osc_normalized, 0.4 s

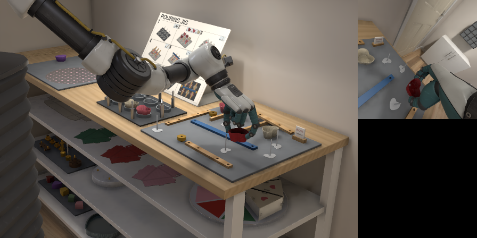R 314 -668 889, 0 -1 -100, -30 -95 1, 48, tips 15 15 124, 24 77 125, 7 77 125, -10 42 56, -22 42 51. Base. Camera -963 -830 1447, 89 24 -38, 26 -97 1

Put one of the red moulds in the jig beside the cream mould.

[0.222, 0.346, 0.134, 0.013, -0.005, 0.460, 0.32, 0.000, 0.000, 0.000, 0.000, 0.000, 0.000, 0.000, 0.000, 0.000, 0.000, 0.000, 0.000, 0.000, 0.000, 0.000, 0.000, 0.000, 0.000]
